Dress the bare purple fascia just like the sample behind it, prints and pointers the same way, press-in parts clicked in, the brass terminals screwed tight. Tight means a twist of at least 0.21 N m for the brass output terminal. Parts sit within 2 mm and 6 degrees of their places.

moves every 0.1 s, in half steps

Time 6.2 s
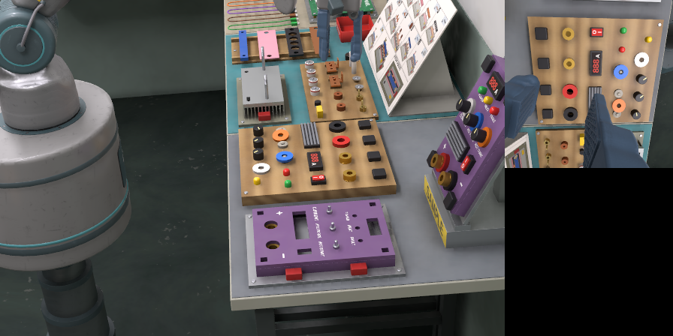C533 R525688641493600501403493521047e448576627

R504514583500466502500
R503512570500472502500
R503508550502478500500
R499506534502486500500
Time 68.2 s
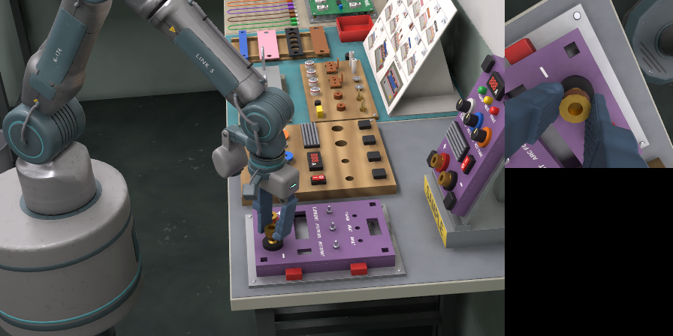C533 R489740567494600506427492568025e427614594

hold
hold
R496504501
R496510501
R497514500
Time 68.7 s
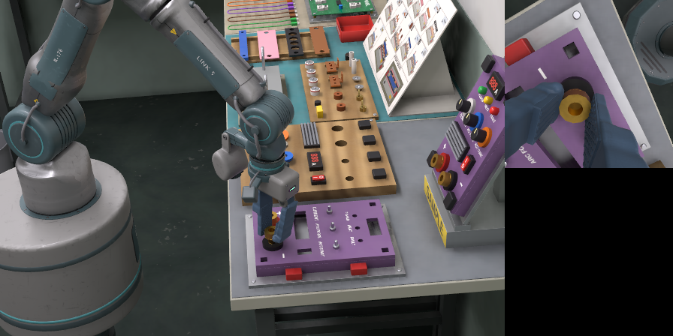C533 R489742567494600506427492568025e428615594

R499510501
R499508501
R499504501500504500500
R500500503500526500500
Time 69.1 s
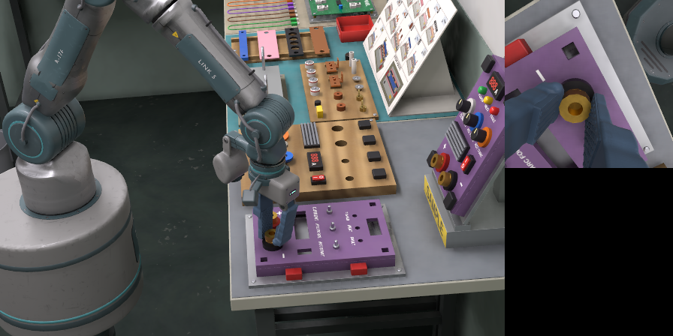C533 R489743567494600506428491569025e429615593

R503500503499554499500
R506500505500582497500
R509500504501602498500
R510500503501610498500
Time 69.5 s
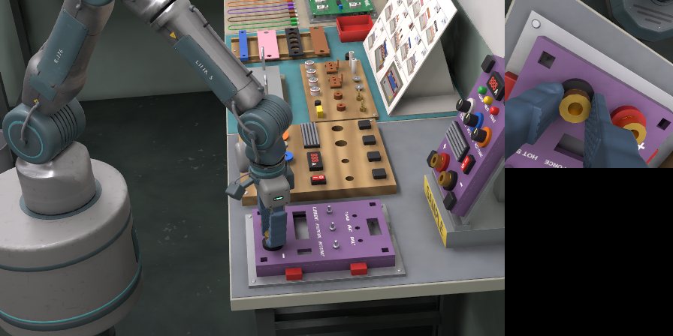C533 R491743568498600508473492596025e429615593

R510500501501612498500
R508500499500612498500
R507500495500612498500
R506500494499612498500
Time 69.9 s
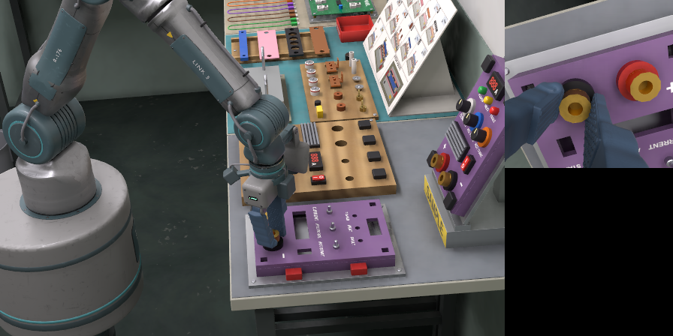C533 R493743567505600507550492586025e428615593

R505500493499612498500
R503500492499612499500
R500500490500612497500
R498500490501612498500
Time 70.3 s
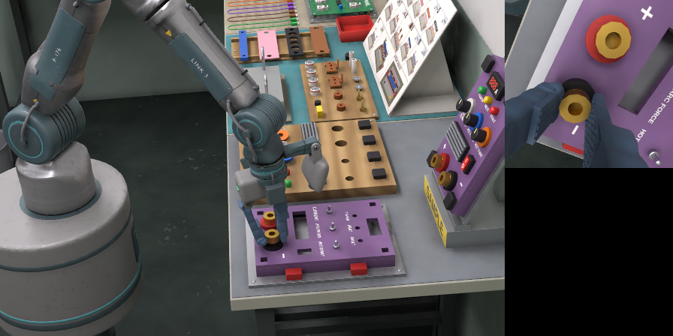C533 R495743564508600500599492514025e427614594

R496500491500612498500
R492500492500612498500
R491500493500612498500
R490500495499612498500
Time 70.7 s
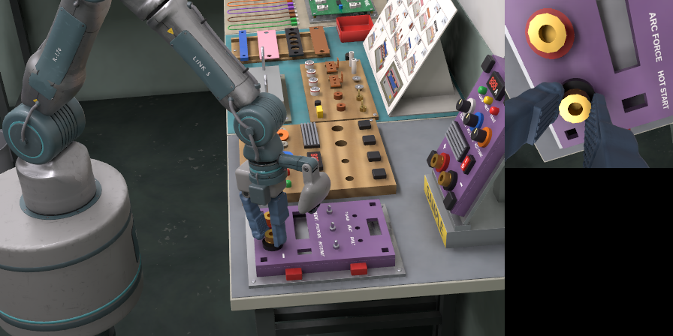C533 R494743562506600494578492439025e427614594

R488500496499612498500
R487500498499612499500
R487500501498608499500
R488500502498594499500
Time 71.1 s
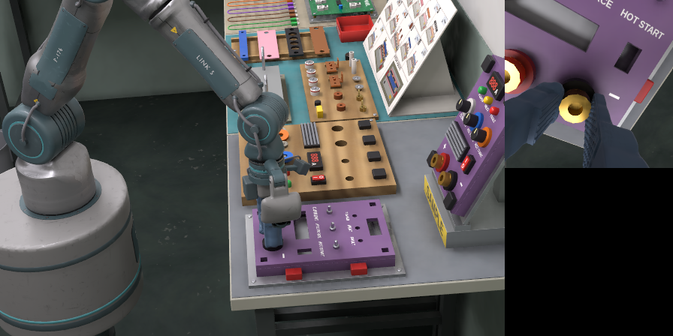C533 R491743561500600492513492401025e428614595

R491500504498574498500
R496500504498542498500
hold
R500500502500502500500
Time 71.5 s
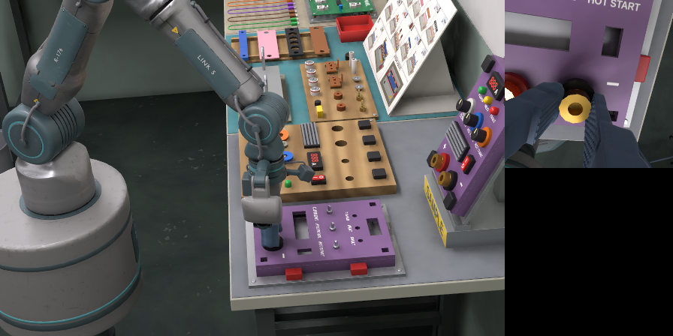C533 R490744561498600492487492401025e428615595

hold
hold
R500500502500500500512
hold
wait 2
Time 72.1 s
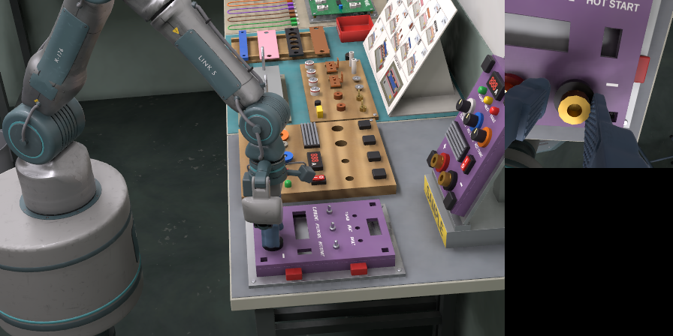C533 R491744561498600492487492401038e428615595

hold
R498498500
R497496496500494500500
R501496496500472500500
R506496499500444500500
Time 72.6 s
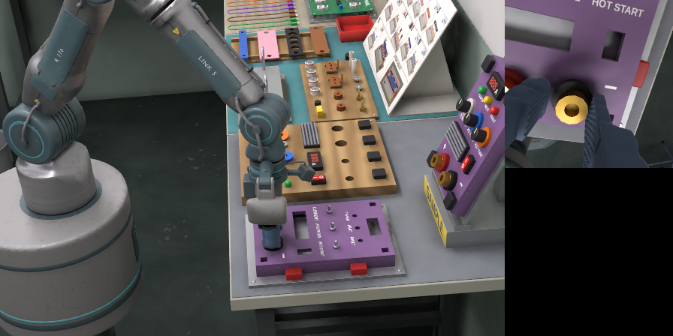C533 R491744560499600492494492400038e428615594

R510496503500414500500
R512496505500396500500
R513496507500388500500
R511498509500384500500
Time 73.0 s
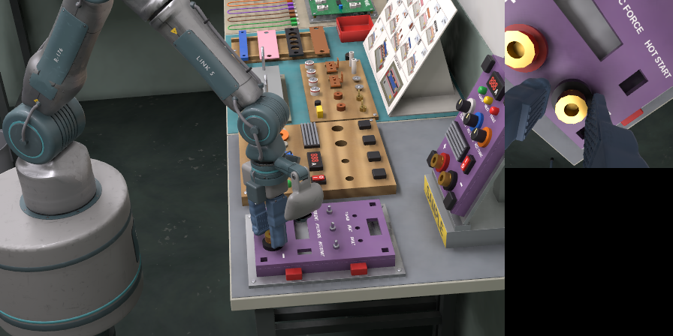C533 R494744561505600493567492427038e428614594

R509498514500384500500
R506498516500384500500
R503496517502384499500
R499496517502384499500
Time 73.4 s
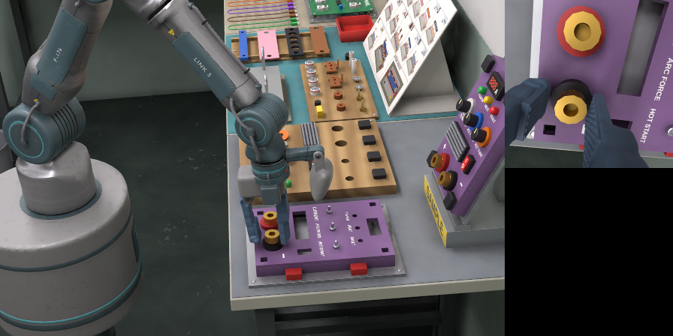C533 R496744564508600499600492501038e428614594

R496498518500386500500
R492498517500386500500
R488498517502384501500
R488496514502384501500
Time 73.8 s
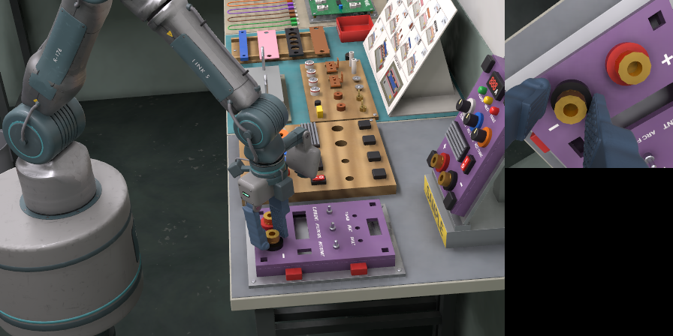C533 R495744567507600505574492567038e427614594

R485498511500384500500
R483498507500386500500
R480498504501386502500
R482496500500384502500
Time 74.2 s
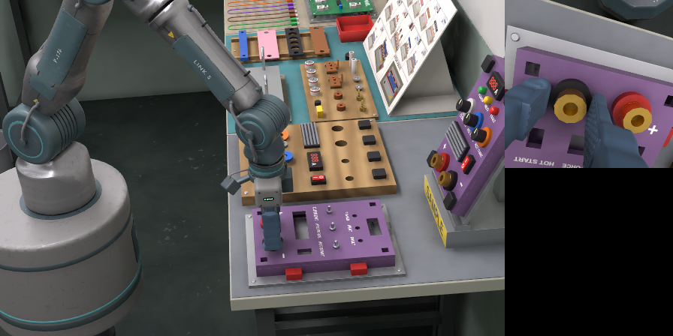C533 R491744569500600509490491599038e428615593

R482498496500384502500
R483498494500386500500
R484498493500386500500
R485496490499384502500
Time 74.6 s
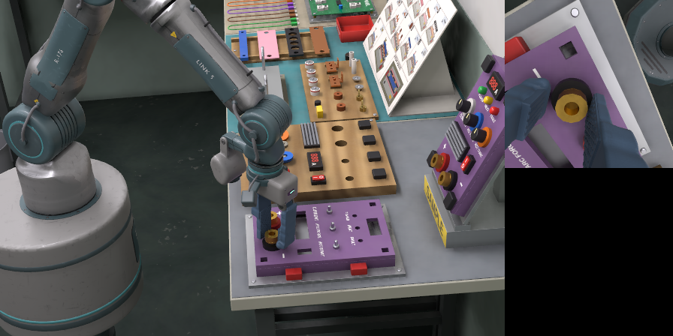C533 R488743567494600506420492559038e429615593

R488498487499384501500
R492498486498386501500
R495498485500386500500
R500496484500388500500
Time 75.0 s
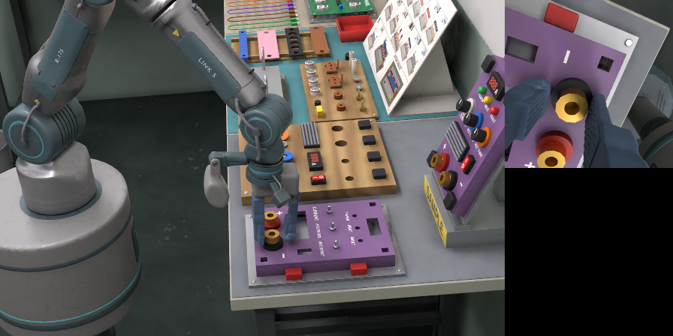C533 R487744564492600500401492491038e429615594

R501498486500404500500
R502498492498426499500
R503498499497456501500
R505496503500484500477
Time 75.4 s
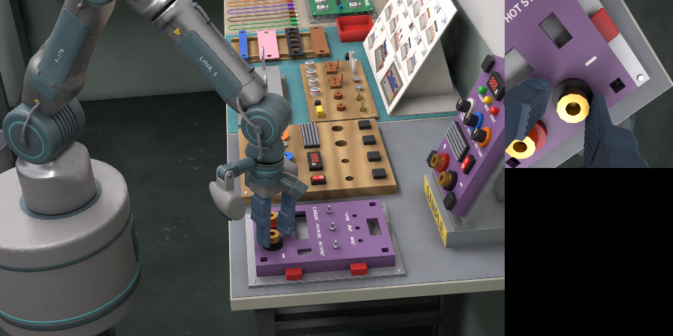C533 R488744562493600495421491439038e429615594

R503496502500498500500
hold
hold
R500496503498506499500
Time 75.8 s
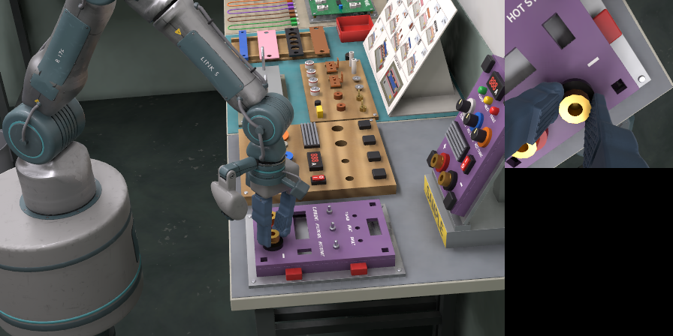C533 R488744562492600496421491439025e429615594

R499498504498530499500
R497498508500558497500
R498498511499586497500
R498498513501606498500
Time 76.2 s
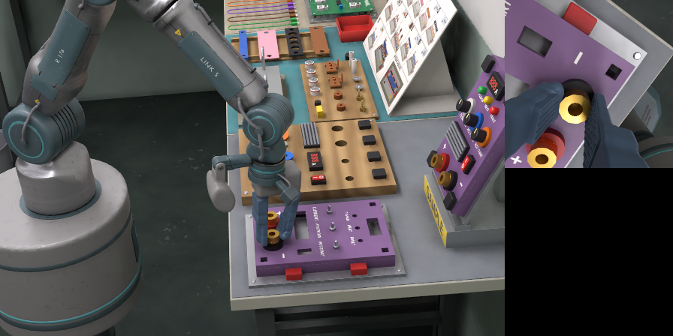C533 R488744564492600498405491471025e429615594

R500498515501614498500
R503498514500616498500
R506498513500618498500
R508498510499616498500
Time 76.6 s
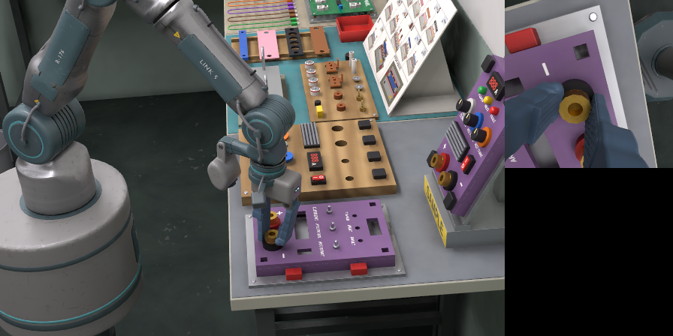C533 R489744566493600505414491551025e430616593

R510498508501616497500
R510498507500614497500
R509498504500614497500
R510498502499616497500
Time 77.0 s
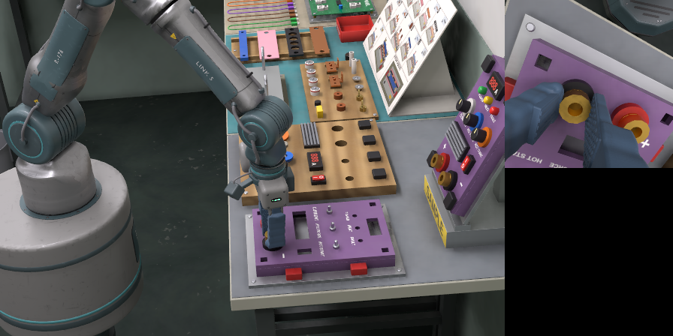C533 R491744568500600509490491599025e429615593

R511498498498616498500
R510498496498614498500
R507498494500614498500
R506498493499616498500
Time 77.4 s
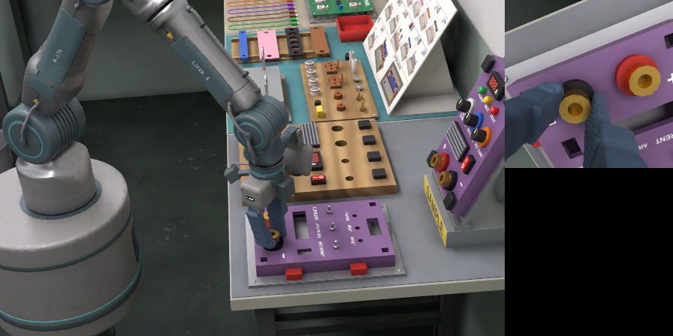C533 R494744566506600506567491574025e428615593

R504498492499616498500
R501498490499616499500
R499498490498616499500
R497498491498614499500
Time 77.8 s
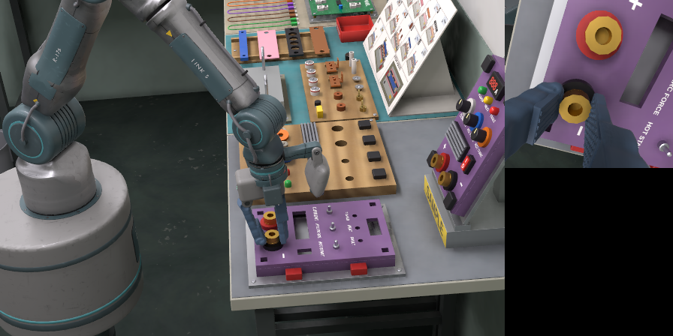C533 R495744564508600499600492500025e427614594

R493498491500614500500
R491498491500616498500
R489496493499616498500
R488496495499614498500
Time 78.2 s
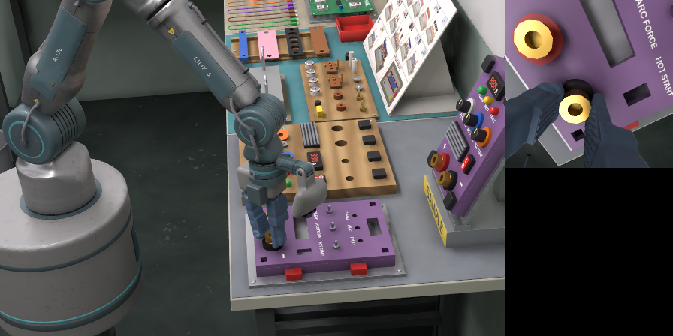C533 R493744561505600494567492426025e427614594

R487496498499614499500
R486496499498612499500
R488496501498598499500
R491496504498576500500
